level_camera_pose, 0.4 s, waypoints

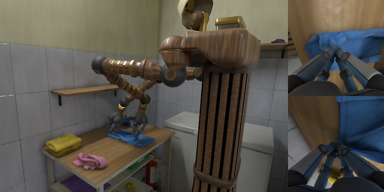R -277 546 1370, -44 89 8, 10 13 -99, 2, tips 0 -9 182, 12 -1 184, -1 12 185, -10 1 184. L -53 514 1233, -24 97 3, -96 -23 -13, 2, tips 0 9 183, 11 0 184, -1 -13 184, -9 -2 183. Base. Camera 592, 0 17 98, 100 -3 0
R431636593456589508510513401002t500500500i500500500m500500500r500500500 L487628558476597503404477487002t500500500i500500500m500500500r500500500 B500500500

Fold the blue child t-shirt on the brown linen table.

R432636595454588505509510401000t500511494i485501493m501483492r515499493 L491630563474597499403474502000t500484492i479500489m501521489r520502490 B499500500
